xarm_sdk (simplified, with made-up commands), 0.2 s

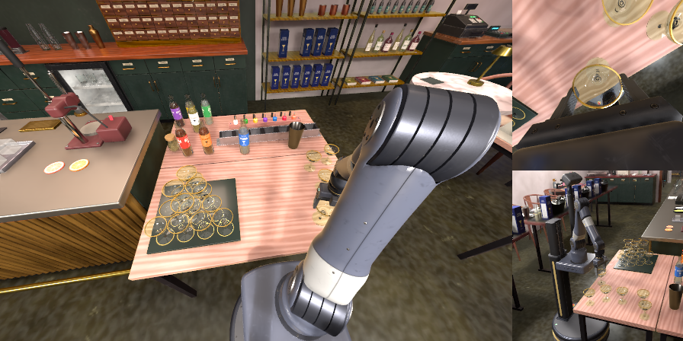R 343 -179 159, 0 0 -100, -31 -95 0, 79. Base. Head -7 48. Camera 19 143 777, 66 -8 -74, -12 -99 0
arm.set_servo_cartesian([342.6, -179.3, 159.5, 179.9, -0.3, -17.9])
arm.set_gripper_position(611)
base.move(0.0, 0.0, 0.0)
head.move(-7.0, 48.0)

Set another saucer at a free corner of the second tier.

arm.set_servo_cartesian([345.2, -136.2, 188.2, 180.4, -0.2, -19.4])
arm.set_gripper_position(600)
base.move(0.0, 0.1, 0.0)
